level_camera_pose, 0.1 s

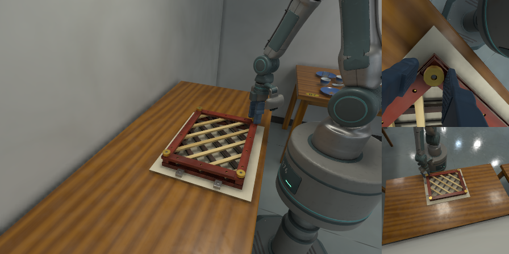R 304 501 802, 1 100 -10, 13 -10 -99, 41. Base. Camera 576, 1 56 83, 100 -2 0
R576625451501600490513490401041 B500500500

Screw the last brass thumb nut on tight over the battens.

R578625451505599492558490419041
